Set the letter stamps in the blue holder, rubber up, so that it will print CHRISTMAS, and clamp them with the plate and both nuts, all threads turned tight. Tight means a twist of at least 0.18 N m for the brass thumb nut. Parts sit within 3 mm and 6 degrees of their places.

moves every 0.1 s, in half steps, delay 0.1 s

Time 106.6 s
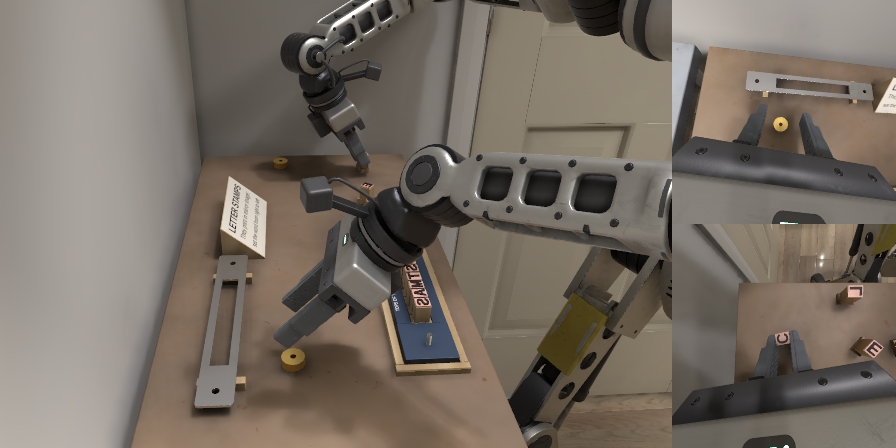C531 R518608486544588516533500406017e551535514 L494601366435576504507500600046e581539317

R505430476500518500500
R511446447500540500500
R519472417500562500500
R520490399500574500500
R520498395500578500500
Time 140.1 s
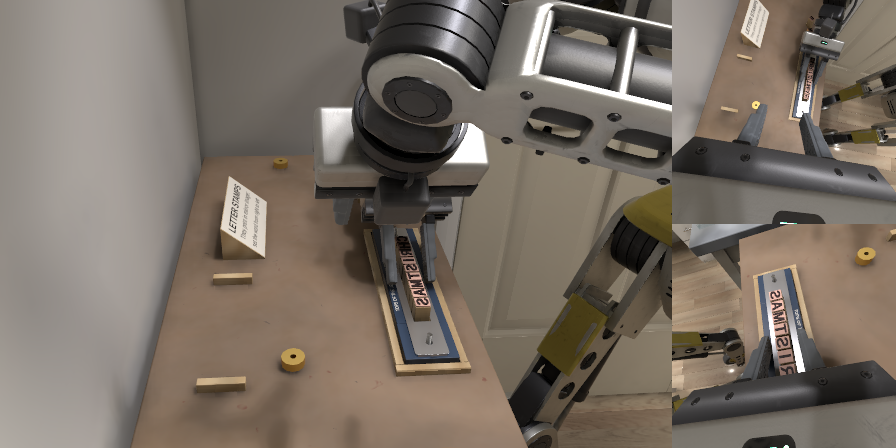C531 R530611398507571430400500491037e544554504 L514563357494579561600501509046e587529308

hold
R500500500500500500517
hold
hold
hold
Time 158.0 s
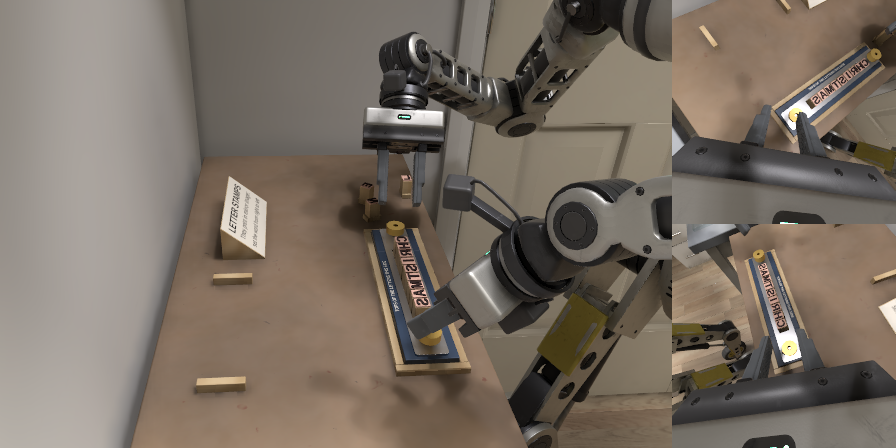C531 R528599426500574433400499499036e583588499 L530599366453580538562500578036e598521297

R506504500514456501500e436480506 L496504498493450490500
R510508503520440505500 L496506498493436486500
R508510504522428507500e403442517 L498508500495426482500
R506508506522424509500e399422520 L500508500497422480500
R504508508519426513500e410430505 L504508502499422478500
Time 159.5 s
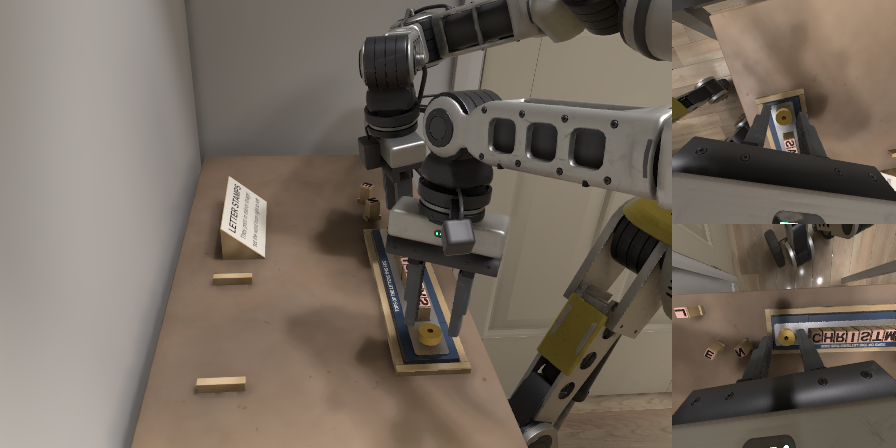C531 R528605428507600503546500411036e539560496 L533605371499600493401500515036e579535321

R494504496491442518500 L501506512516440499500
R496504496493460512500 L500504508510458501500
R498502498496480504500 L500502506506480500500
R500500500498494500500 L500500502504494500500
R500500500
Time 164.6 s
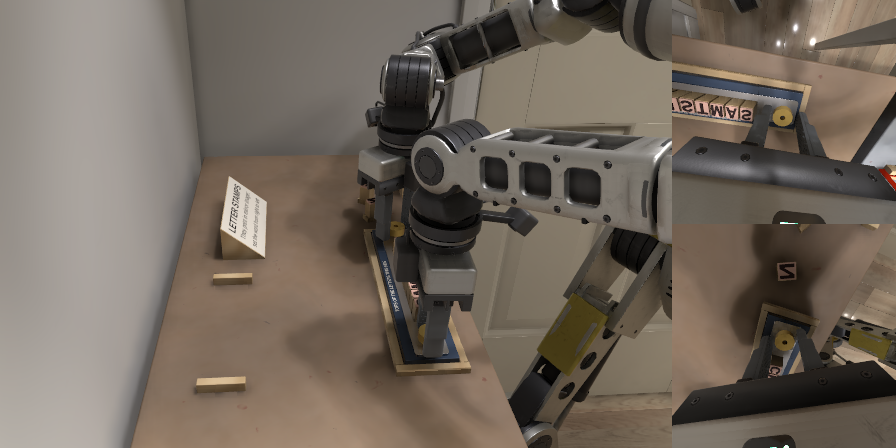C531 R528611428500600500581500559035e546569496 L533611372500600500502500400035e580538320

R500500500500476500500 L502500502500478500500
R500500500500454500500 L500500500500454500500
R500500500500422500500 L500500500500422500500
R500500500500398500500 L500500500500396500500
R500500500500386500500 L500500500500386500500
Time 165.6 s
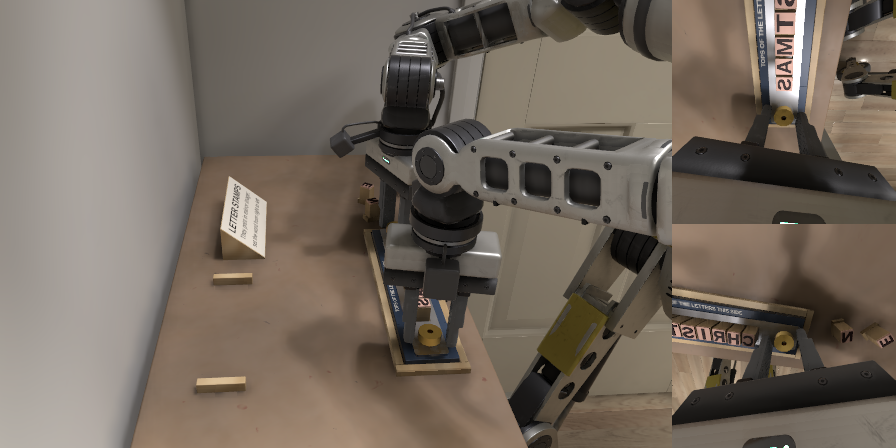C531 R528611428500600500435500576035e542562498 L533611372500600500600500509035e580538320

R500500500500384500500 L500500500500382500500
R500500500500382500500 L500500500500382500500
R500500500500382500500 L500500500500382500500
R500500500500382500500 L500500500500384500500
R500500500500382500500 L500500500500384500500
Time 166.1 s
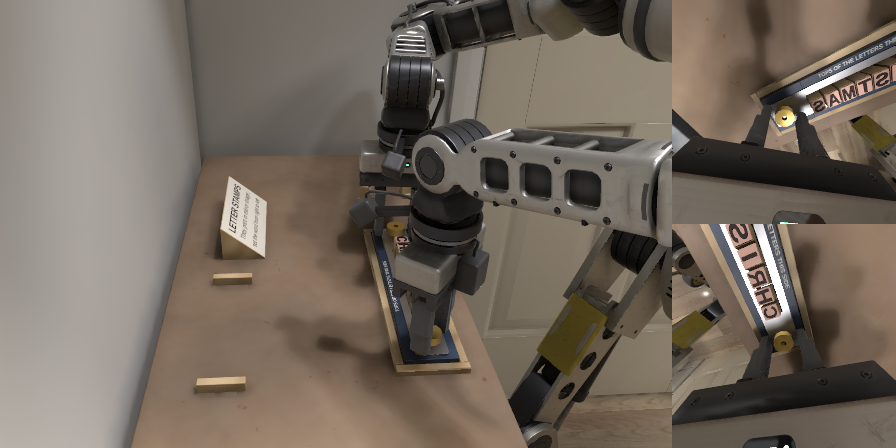C531 R528611428500600500402500478035e540558499 L533611372500600500539500592035e580539320

R500498500500382500500 L500500500500382500500
R500500500500382500500 L500500500500382500500
R500500500500384500500 L500500500500382500500
R500500500500384500500 L500502500500384500500
R500500500500390500500 L500500500500390500500
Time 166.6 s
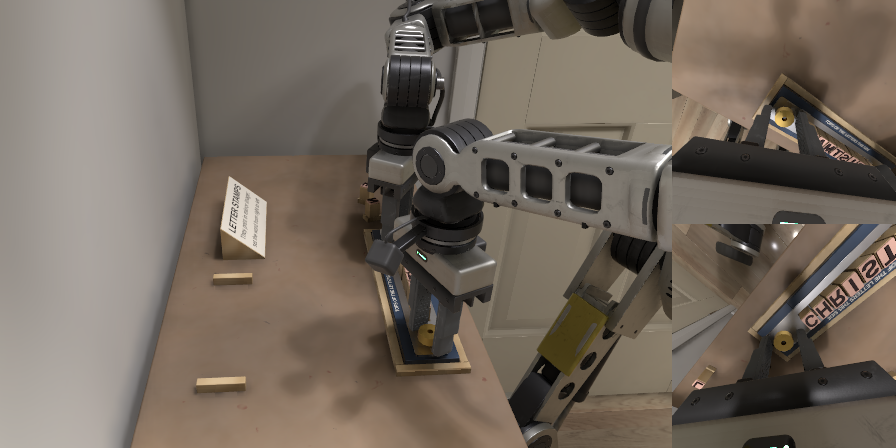C531 R528611428500600500484500401035e539555499 L533611372500600500429500570035e580540320

R500500500500414500500 L500500500500414500500
R500500500500444500482 L500500500500442500483
R500500500500472500500 L500500500500472500500
hold
hold
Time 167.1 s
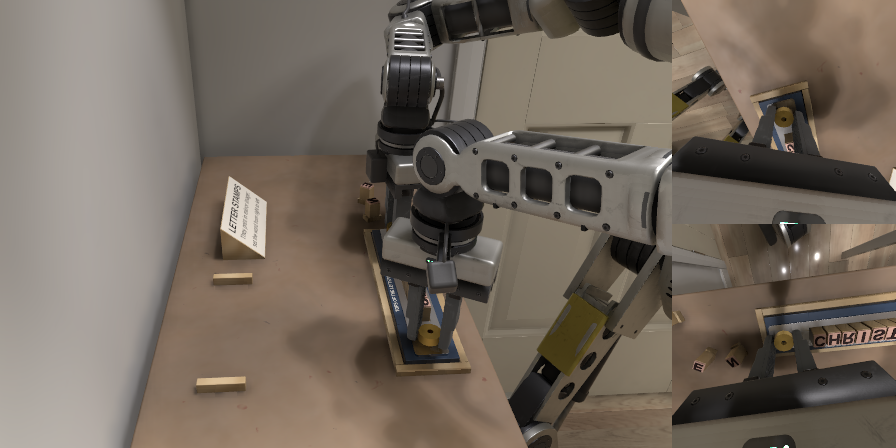C531 R528611428500600500520500402025e539555499 L533611372500600500408499540024e580540319

R500500500500506500500 L500500500500506500500
R500500500500526500500 L500500500500526500493
R500500500500552500500 L500500500500554500504
R500500500500584500500 L500500500500584500500
R500500500500606500500 L500500500500606500500
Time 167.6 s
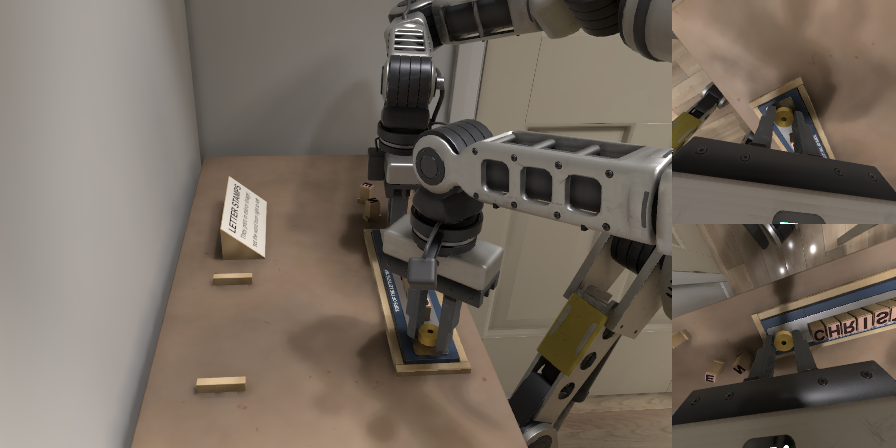C531 R528611428500600500483500402025e539555499 L533611372500600501430499571024e580540320

R500500500500616500500 L502500500498616500500
R500500500500618500500 L502500500498618500500
R500500500500618500500 L500500498500618500500
R500500498500618500500 L500500498500616500500
R500500498500618500500 L500500498500616500500
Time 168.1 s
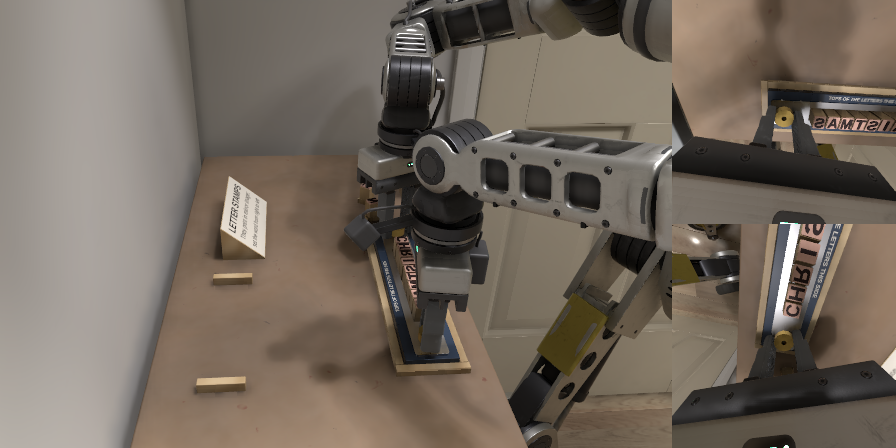C531 R528611428500600500405500469025e540558499 L533611372500600500529500596023e580539320

R500500500500618500500 L500500498500618498500
R500500500500618500500 L500500498500618500500
R500500498500618500500 L500500498500618500500
R498500498500618500500 L500500498498618500500
R498500498498618500500 L500500498498618500500
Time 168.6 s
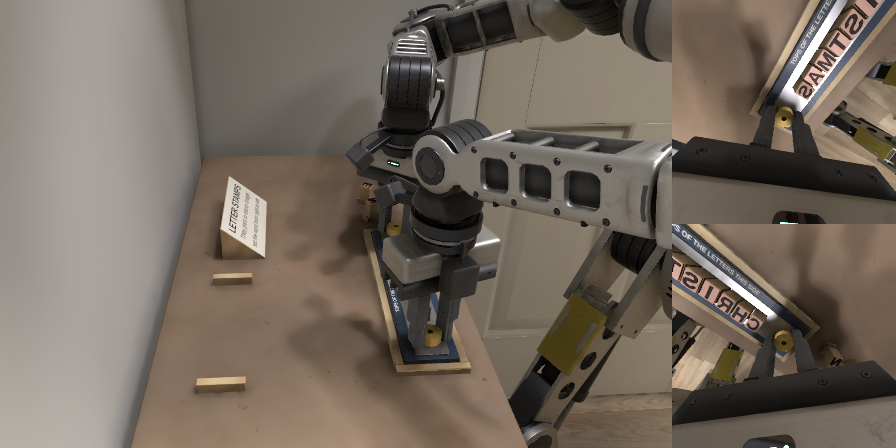C531 R528611428500600501429500570025e542562498 L533611372500600500598500518023e580539320

R500500500500618500500 L500500498500618500500
R500500500500616500500 L500500498500618500500
R500500498500616500500 L500500498498618500500
R500500498500618500500 L500500498498618500500
R500500498500618500500 L500500498500616500500
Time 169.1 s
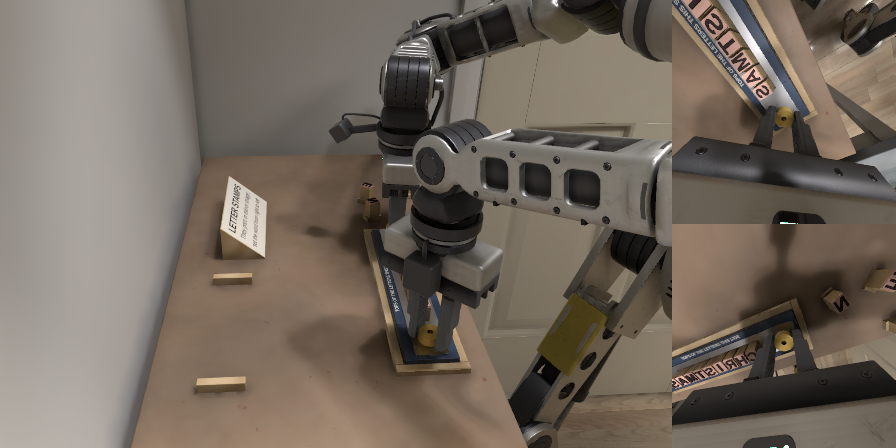C531 R528611428500600500540500592025e544566497 L533611372500600500552500415023e580538320

R500500500500608500500 L500500498500608500500
R500500500500580500500 L500500498498580500500
R500500500500550500500 L500500498498550500500
R500500500500524500500 L500500498500524500500
hold
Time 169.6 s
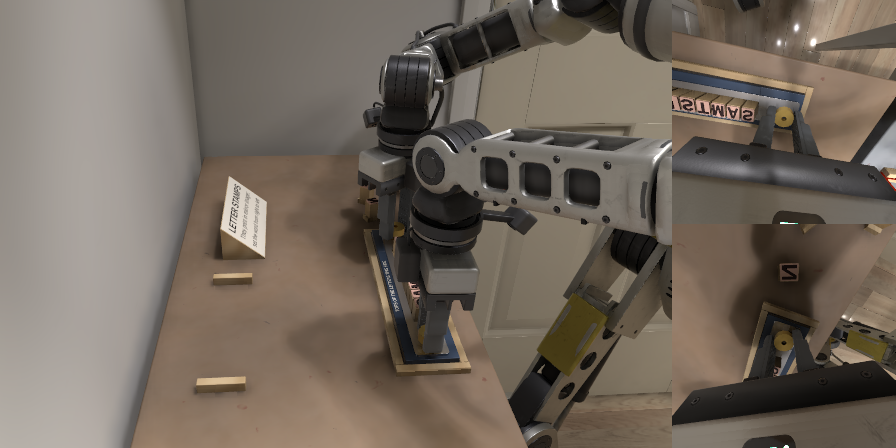C531 R528611428500600500581500559025e546569497 L533611372500600500502500400023e580538320

hold
R500500500500498500510 L500500498500498500512
hold
hold
hold
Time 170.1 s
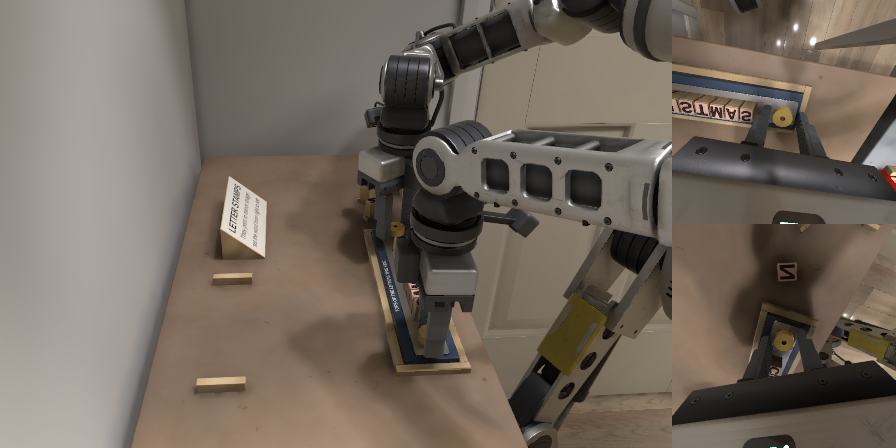C531 R528611428500600500580500560035e546569497 L533611372500600500502500400035e580538320

R500500500500496500500 L500500502500496500500
R500500500500478500500 L500500502500478500500
R500500500500454500500 L500500500500454500500
R500500500500422500500 L500500500500422500500e500494500
R500500500500398500500 L500500500500398500500
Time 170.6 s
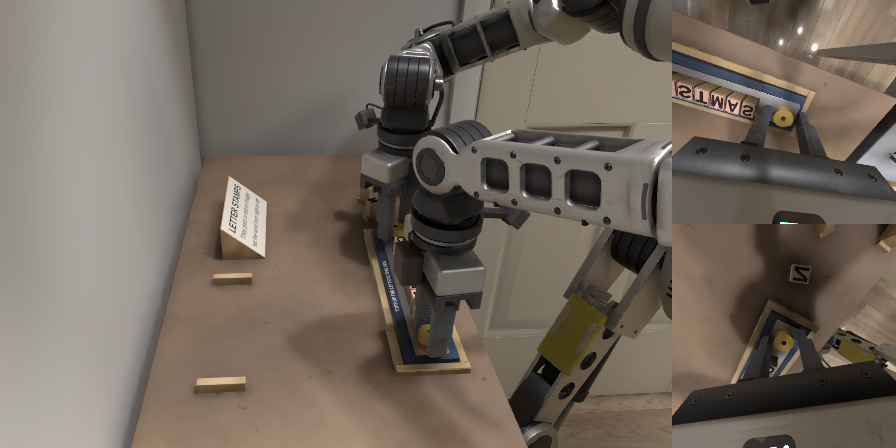C531 R528611428500600500556500583035e545567497 L533611372500600500535500407035e580538320

R500500500500386500500 L500500500500386500500
R500500500500384500500 L500500500500382500500
R500500500500382500500 L500500500500382500500
R500500498500382500500 L500500500500382500500
R500500500500382500500 L500500500500382500500
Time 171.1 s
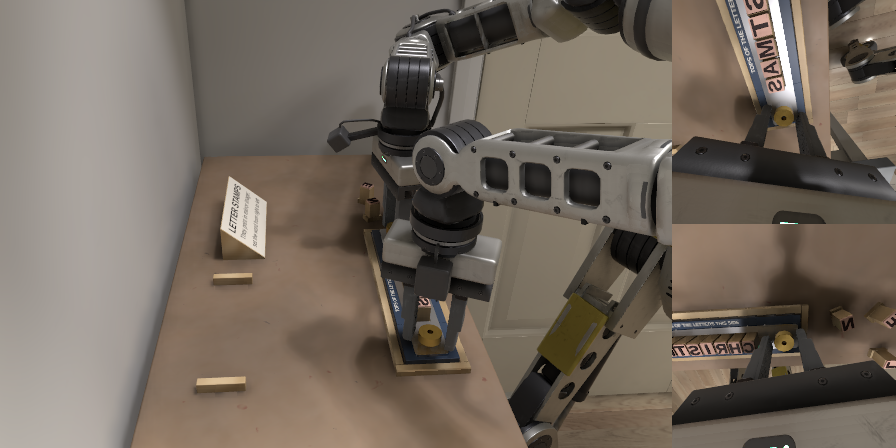C531 R528611428500600501454500589035e542562498 L533611372500600500599500487035e580538320

R500500500498382500500 L500500500500382500500
R500498500498382500500 L500500500500382500500
R500500500500384500500 L500500500500382500500
R500500500500384500500 L500500500500384500500
R500500500500382500500 L500500500500384500500e500498500
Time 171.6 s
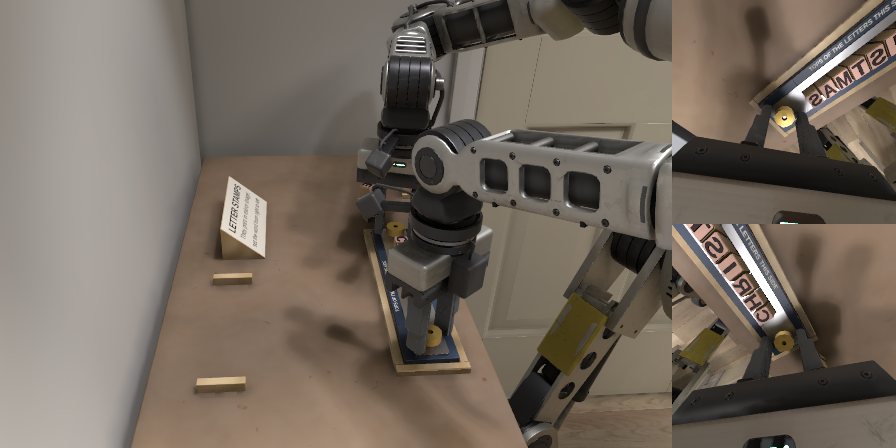C531 R528611428500600500401500489035e541559499 L533611372500600500549500587035e580539320

R500500500500382500500 L500500500500382500500
R500500500500382500500 L500500500500382500500
R500500500500382500500 L500500500500382500500
R500500500500382500500 L500500500500382500500
R500500500500384500500 L500500500500384500500
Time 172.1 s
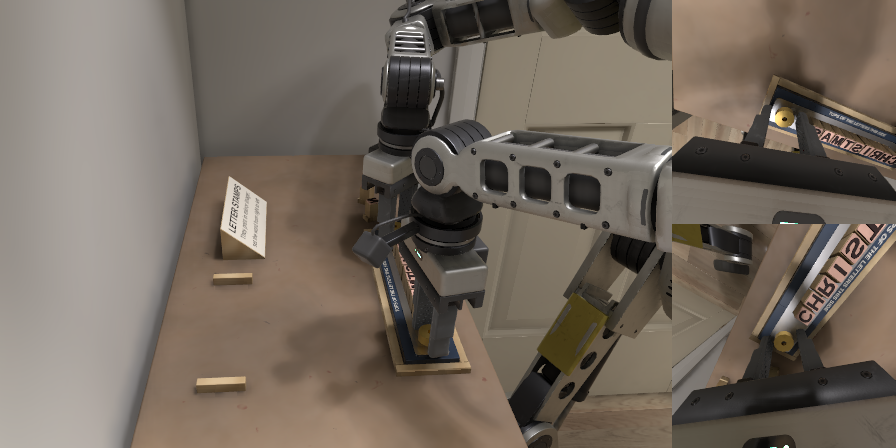C531 R528611428500600500464500407035e540556499 L533611372500600500445500583035e580540320

R500500500500390500500 L500500500500390500500
R500500500500414500500 L500500500500414500500
R500500500500444500483 L500500500500442500482
R500500500500472500500 L500500500500472500500
hold
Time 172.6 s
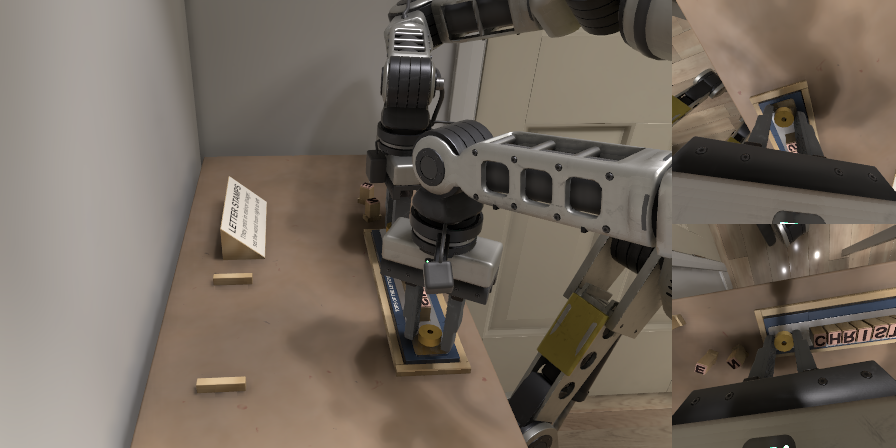C531 R528611428500600500519500402025e539554499 L533611372500600501408500540025e580541319

hold
R500500500500506500493 L500500500500506500500
R500500500500526500500 L500500500498526500500
R500500500500554500500 L500500500498554500500
R500500500500584500500 L500500500500584500500
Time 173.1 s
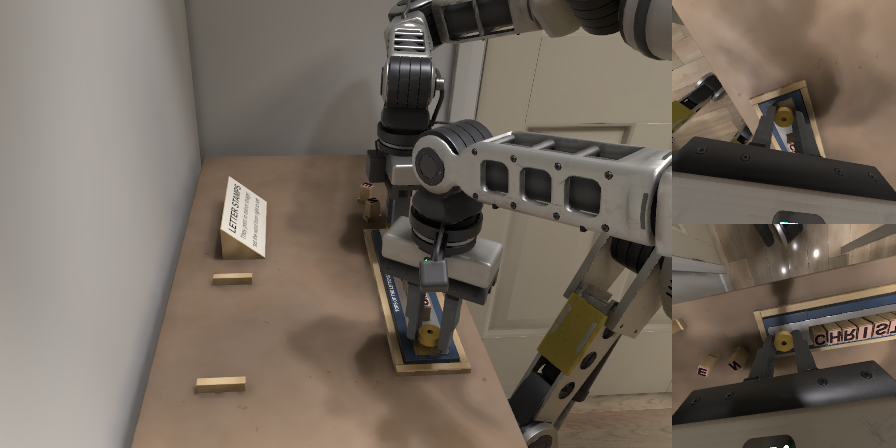C531 R528611428500600500492500400025e539555499 L533611372500600500423500564025e580540320

R500500500500606500500 L500500500500606500500
R500500500500616500500 L502500500500616500500
R500500500500618500500 L502500500500618500500
R500500500500618500500 L502500498500618500500
R500500500500618500500 L502500498500618500500
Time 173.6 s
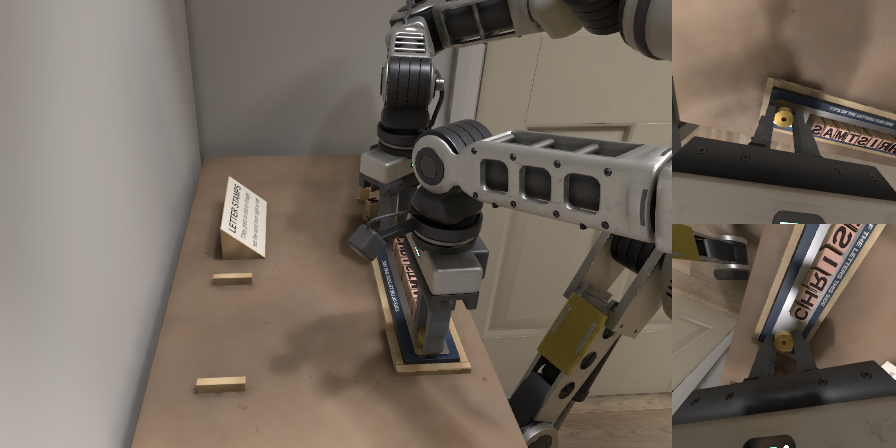C531 R528611428500600500414500449025e540557499 L533611372500600500508500600025e580540320

R500500500500618500500 L502500498498616500500
R500500500500618500500 L502500498498616498500
R500500500500618500500 L500500498498618498500
R500500500500618500500 L500500498500618500500
R500500500500616500500 L500500496500618500500
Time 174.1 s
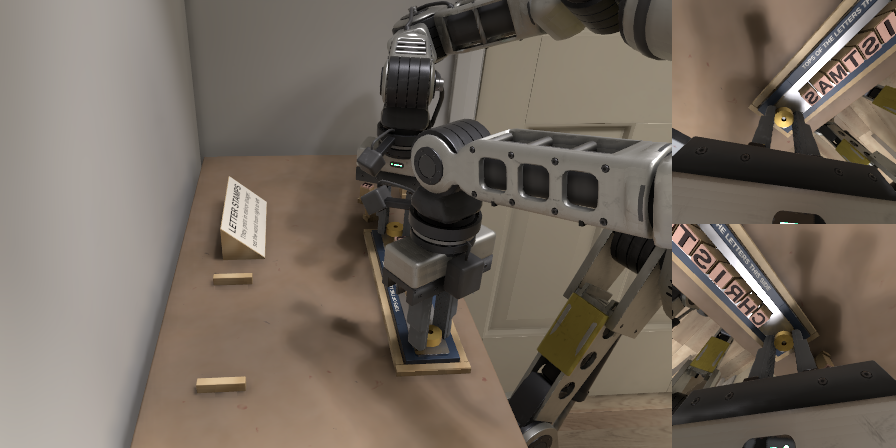C531 R528611428500600500415500553025e542561498 L533611372500600500592500539025e580539320

R500500500500616500500 L500500496500618500500
R500500500500618500500 L500500496498618500500
R500500500500618500500 L500500496498618500500
R500500500500618500500 L498500496500618500500
R500500500500618500500 L498500496500616500500
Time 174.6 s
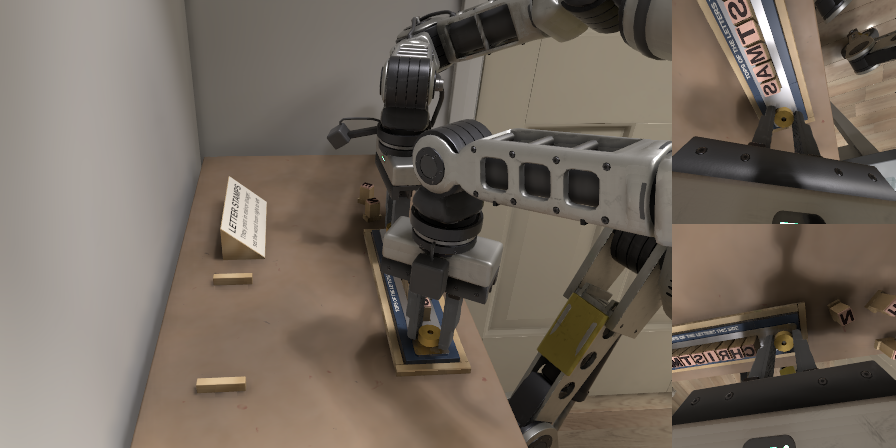C531 R528612428500600500508500600025e544565498 L533611372500600500577500436025e580538320

R500500498500616500500 L498500496500616500500
R500500498500608500500 L498500498498608502500
R500500498500580500500 L498500498498580502500
R500500498500550500500 L498500498500550500500
R500500498500524500500 L498500498500524500500
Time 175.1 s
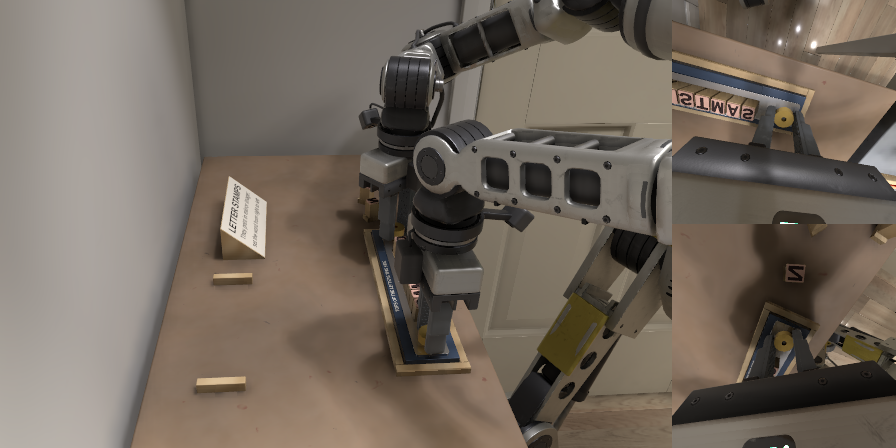C531 R528612428500600500579500562025e546569497 L533611372500600500505500400025e580538320

hold
hold
R500500498500498500510 L498500498500498500510
hold
hold
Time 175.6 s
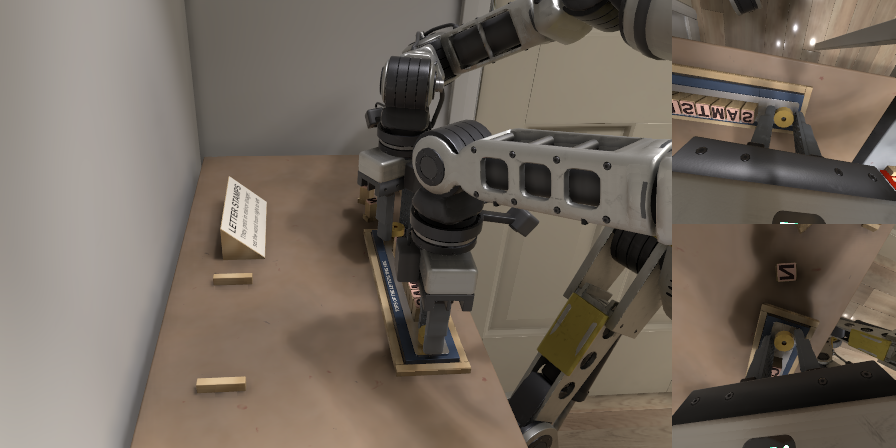C531 R528612428500600500580500559035e546569496 L533611372500600500502500400035e580538320

hold
R500500502500496500500 L500500502500496500500
R500500502500478500500 L500500500500478500500
R500500500500454500500 L500500500500454500500
R500498500500422500500 L500500500500422500500e498494502
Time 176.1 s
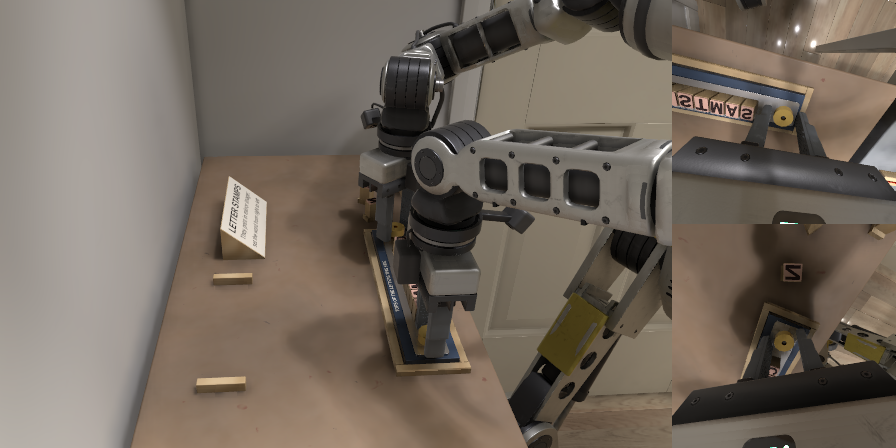C531 R528612428500600500569500572035e545568497 L533611372500600500519500402035e580538320

R500500500500398500500 L500500500500398500500
R500500500500386500500 L500500500500386500500
R500500500500384500500 L502500500500382500500
R500500500500382500500 L502500500500382500500
R500500500500382500500 L500500502500382500500
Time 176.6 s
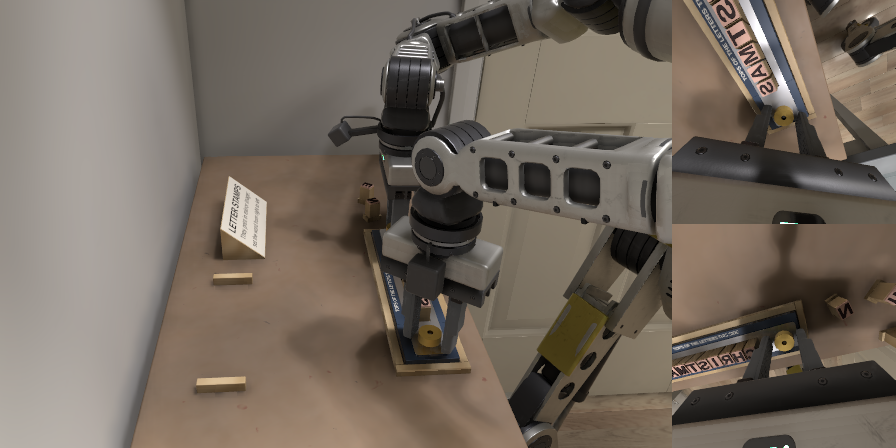C531 R528611428500600500474500597035e543563498 L533611372500600500594500466035e580538320

R500500500500382500500 L500500500500382500500
R500500500500382500500 L500500500500382500500
R500500500500382500500 L500500500500384500500
R500500500500384500500 L500500500500384500500
R500500500500384500500 L500500500500382500500
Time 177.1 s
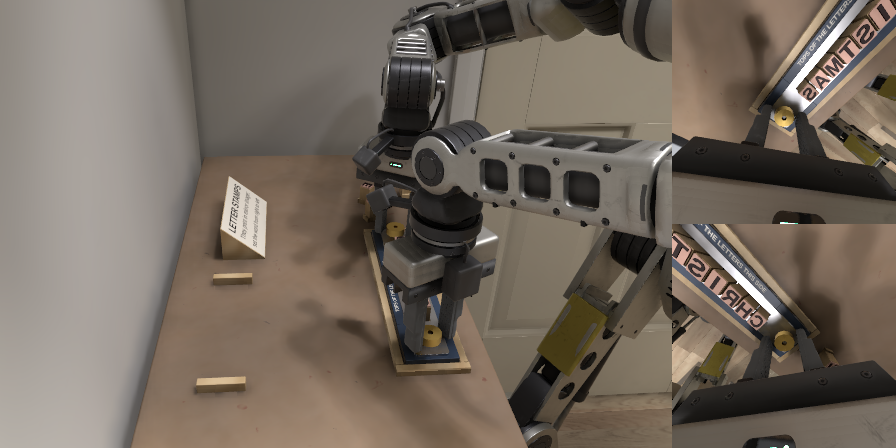C531 R528612428500600500402499522035e541559499 L533611372500600500574500567035e580539320

R500500500500382500500 L500500500500382500500
R500500500500382498500 L500500500500382500500
R500500500500382498500 L500500500500382500500
R500500500500382500500 L500500500500382500500
R500500500500382500500 L500500500498382500500
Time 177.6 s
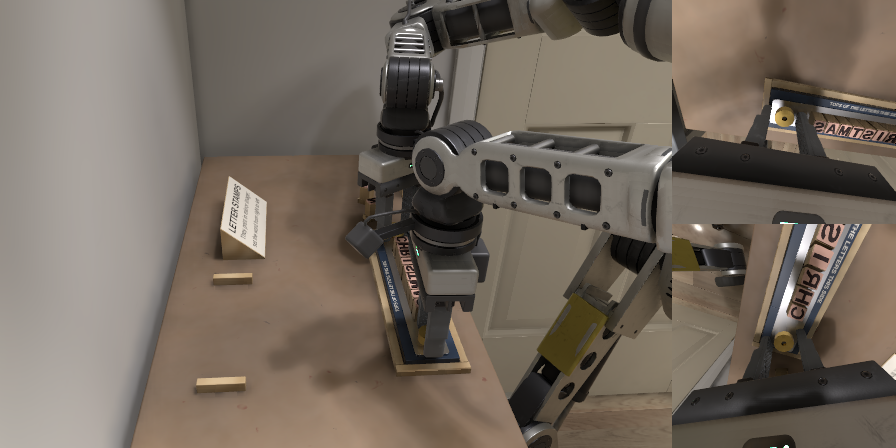C531 R528612428500600500444500417035e540557499 L533611372500600500464500593035e580540320

R500500500500384500500 L500500500498384500500
R498500500500390500500 L500500500500390500500
R500500500500414500500 L500500500500414500500e500496500
R500500500500444500483 L500500500500442500483
R500500500500472500500 L498500500500472500500
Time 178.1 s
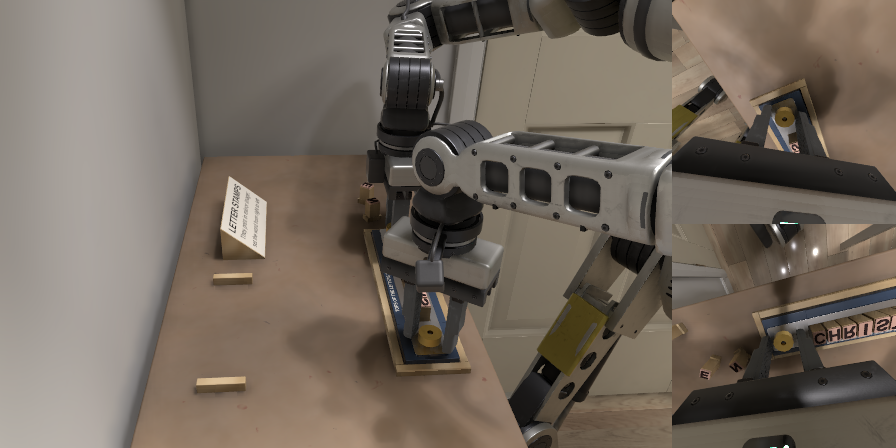C531 R528612428500600500516500401026e539555499 L533611372500600500410500543025e580540320

R500500500 L500500498500492500500
hold
R500500500500506500500 L500500500500506500493
R500500500500526500500 L500500500500526500504
R500500500500554500500 L500500500500554500500
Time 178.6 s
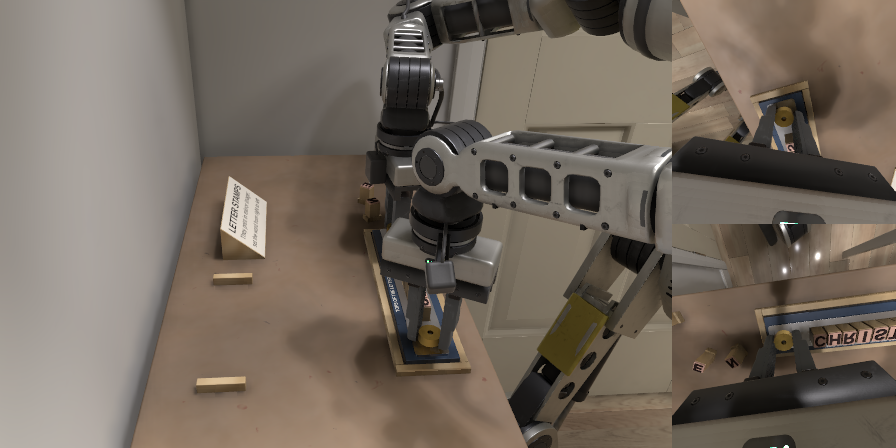C531 R528612428500600500512500401023e539555499 L533611372500600500412500547024e580540320

R500500500500584500500 L500500500500584500500
R500500500500606500500 L500500500500606500500
R500500498500616500500 L500500500500616500500
R500500498500618500500 L500500500500618500500
R500500498500618500500 L500500498500618500500
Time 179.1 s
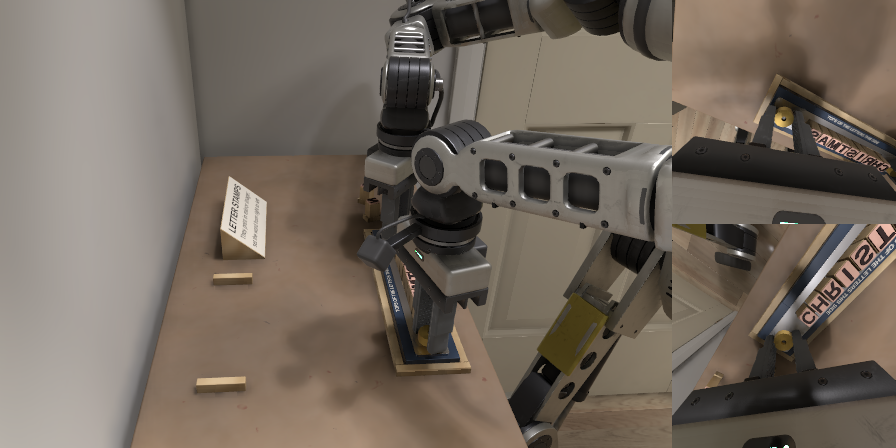C531 R528612428500600500427500432023e540557499 L533611372500600500486500599024e580539320

R500500498500616500500 L500500498500618500500
R500500498500616500500 L500500498500618500500
R500500498500618500500 L500500498500618500500
R498500498500618500500 L500500498500618500500
R498500498500618500500 L500500498500618500500
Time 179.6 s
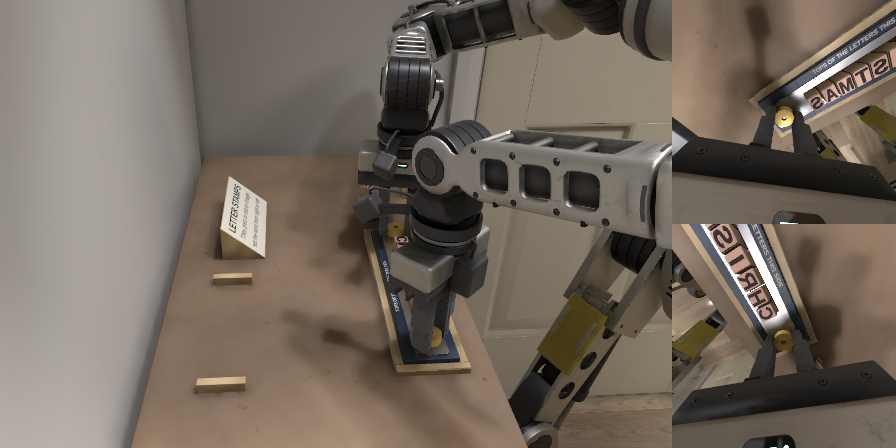C531 R528612428500600500410500543023e541560499 L533611372500600500588500548023e580539320

R500500498500618500500 L500500498500618500500
R500500498500618500500 L500500498500616500500
R498500498500618500500 L500500498500616500500
R498500498500618500500 L500500498500618500500
R498500498500618500500 L500500498500618500500
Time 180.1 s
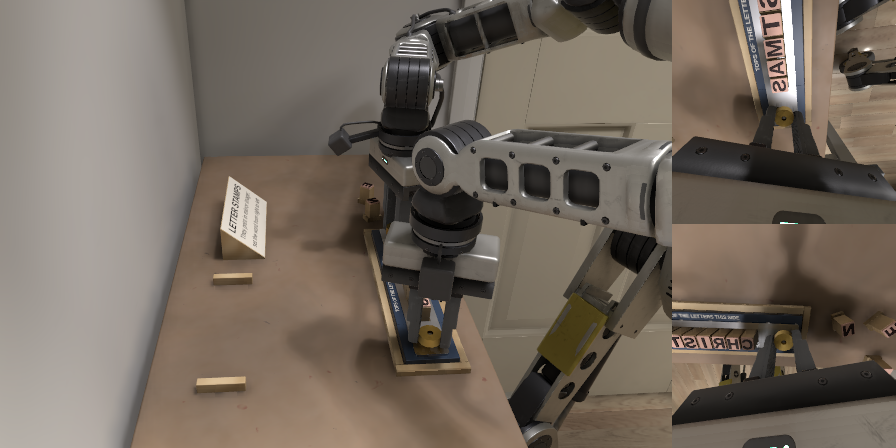C531 R528612428500600500497500600023e543564498 L533612372500600500584500445023e580538320

R498500498500618500500 L500500498500618500500
R498500500500616500500 L500500498500618500500
R498500500500608500500 L500500498500608500500
R498500500500582500500 L500500498500580500500
R498500500502550500500 L500500498500550500500
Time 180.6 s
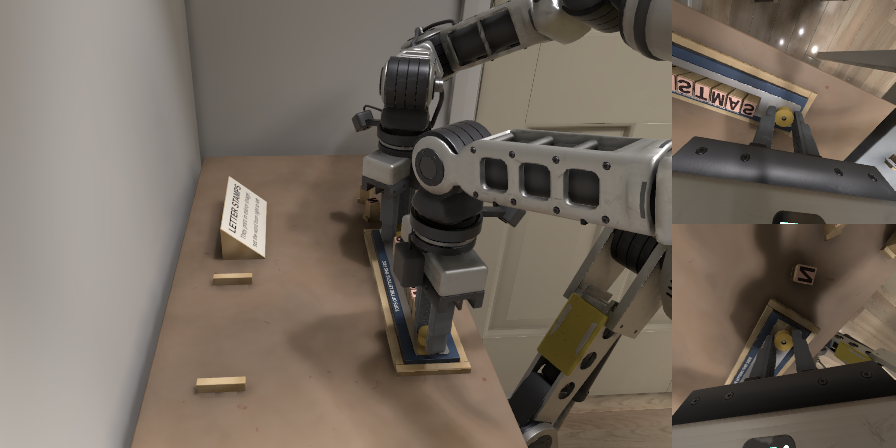C531 R528612428500600500574500567023e545568497 L533612372500600500513500401023e579538320

R498500500502522500500 L500500498500524500500
R500500500500506500500
hold
R500500500500500500500
hold
R500500500500500500512 L500500498500498500512
hold
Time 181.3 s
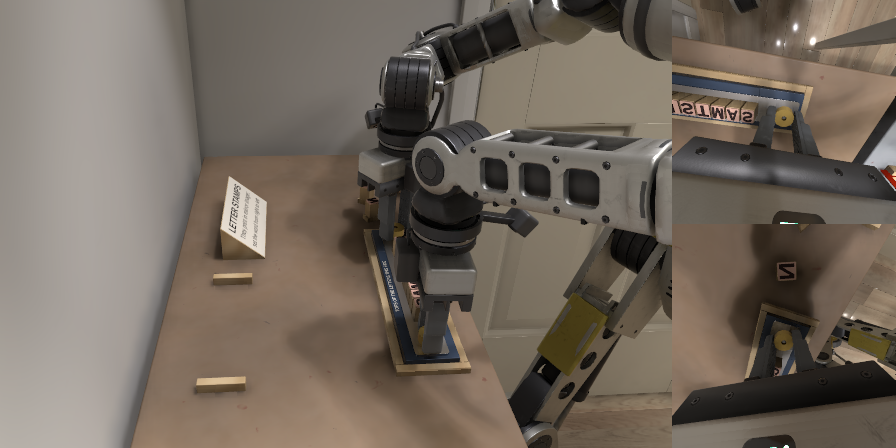C531 R528612428500600500581500559028e546569497 L533612372500600500502500400023e580538320

hold
R500500500
R500500500500494500500 L500500500500496500500
R500500500500478500500 L500500500500478500500
R500500500500454500500 L500500500500454500500
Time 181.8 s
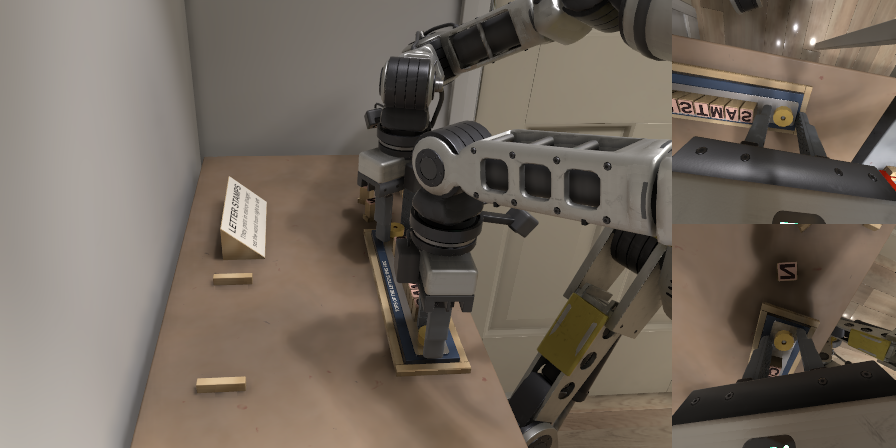C531 R528612428500600500576500565035e545569497 L533612372500600500509500400035e580538320

R500500500500422500500 L500500500500422500500
R500500500500398500500 L500500500500398500500e500496500
R500500500500386500500 L500500500500386500500
R500500500500382500500 L500500502500382500500
R500500500500382500500 L500500502500382500500
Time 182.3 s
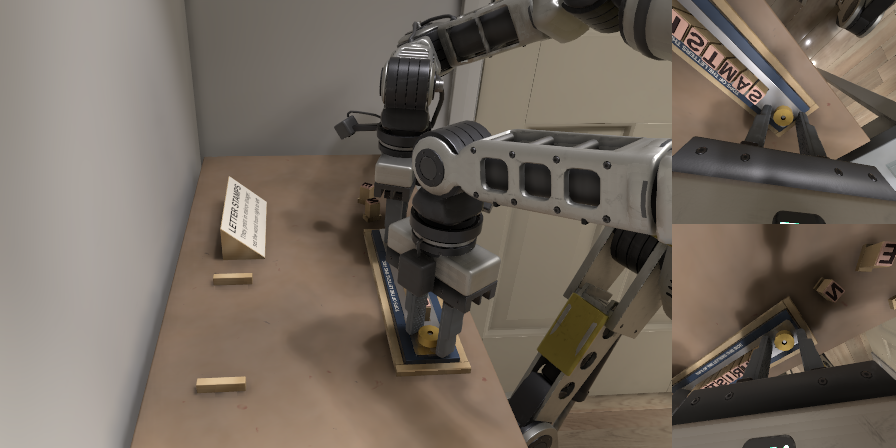C531 R528612428500600501495499600035e543564498 L533612372500600500584500446035e579538320

R500500500498384500500 L500500500500382500500
R500500500500384500500 L500500500500382500500
R500500500500382500500 L500500500500382500500
R500498500500382500500 L500500500500382500500
R500500502500382500500 L500500500500382500500
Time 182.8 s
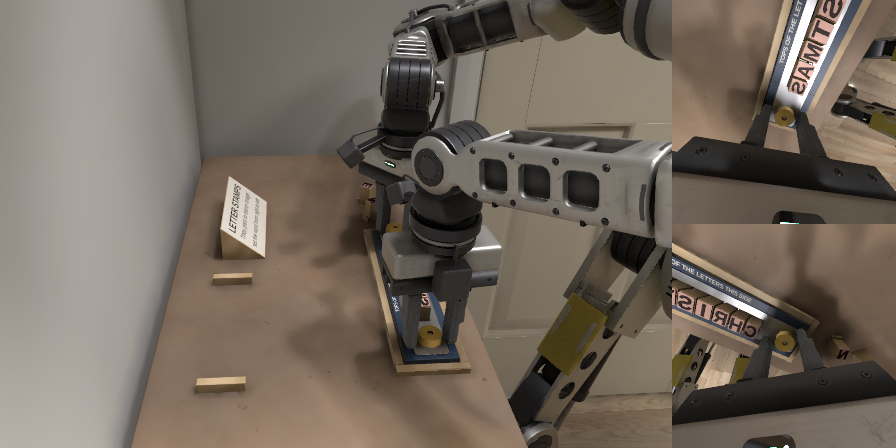C531 R528612428500600500415500552035e541560499 L533612372500600500592500540035e580539320

R500500500500382500500 L500500500500384500500
R500500500500382500500 L500502500500384500500
R500500500500382500500 L500500500500382500500e498496502
R500500500500382500500 L500500500500382500500
R500500500500384500500 L500500500500382500500
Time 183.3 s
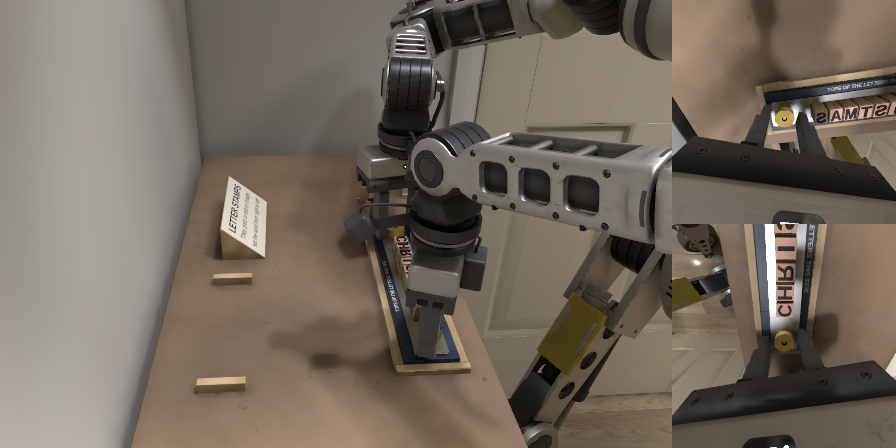C531 R528612428499600500415500448035e540557499 L533612372500600500507500600035e580539320

R500500500500384500500 L500500500500382500500
R500500500500384498500 L500500500498384500500
R500500500500390498500 L500500500500390500500
R500500500500414500500 L500500500500414500500
R500500500500442500482 L500500500500442500482
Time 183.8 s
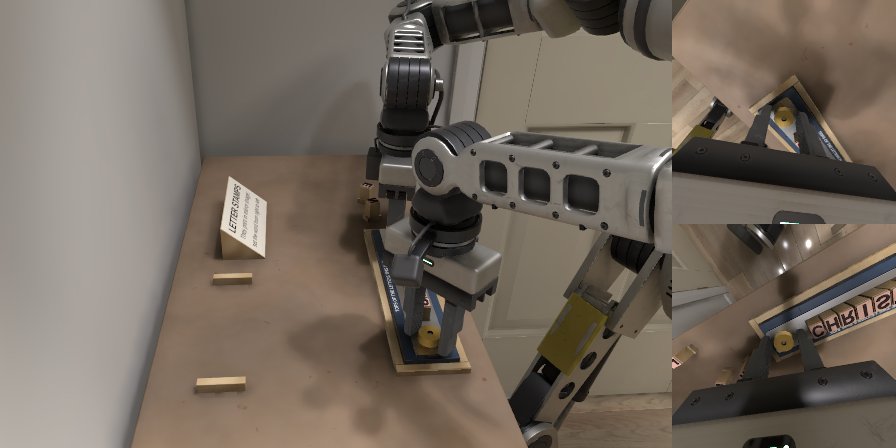C531 R528612428500600500507500400035e539555499 L533612372500600500414500551035e580540320

R500500500500470500500 L500500500500472500500
R500500500
hold
R500500500500506500500 L500500500500506500500
R500500500500528500500 L500500500500526500500
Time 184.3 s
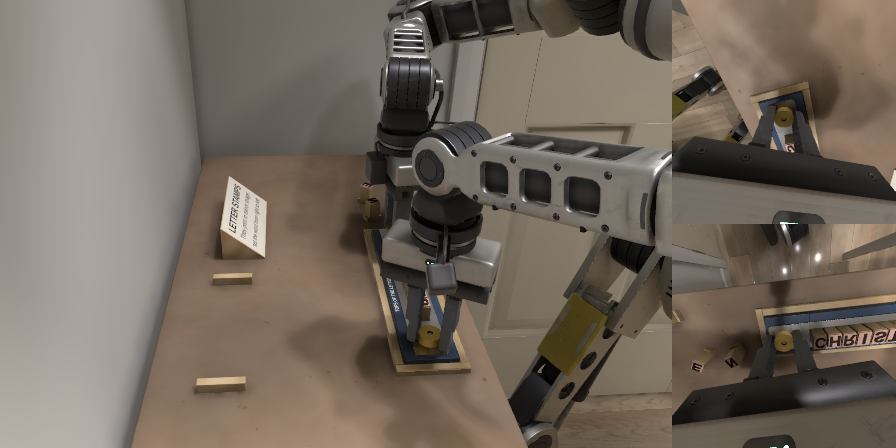C531 R528612428500600500519500402025e539554499 L533612372500600500409500541025e580540320

R500500500500554500500 L500500500500554500500
R500500500500584500500 L500500500500584500500
R500500500500606500500 L500500500500606500500
R500500500500616500500 L500500500500616500500
R500500500500618500500 L500500498500618500500
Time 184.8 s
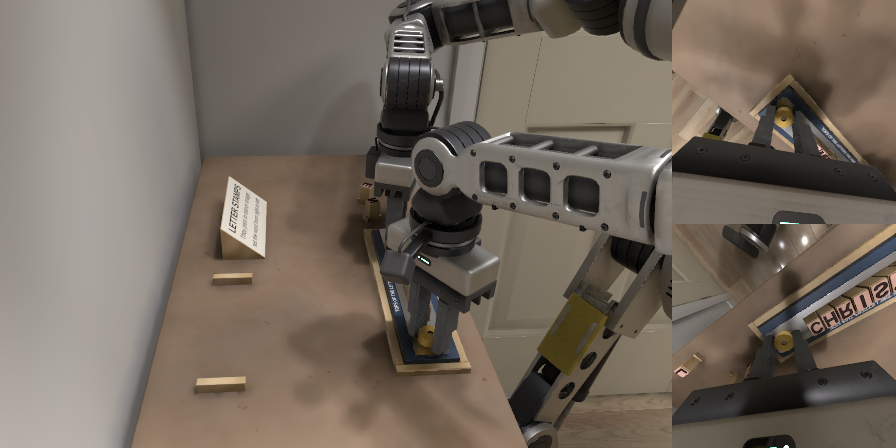C531 R528612428500600500443500418025e540556499 L533612372500600500465500594025e580540320

R500500500500618500500 L500500498500618500500
R500500500500618500500 L500500498500616500500
R500500500500618500500 L500500498500616500500
R500500500500618500500 L500500498500618500500
R500500500500618500500 L500500498500618500500
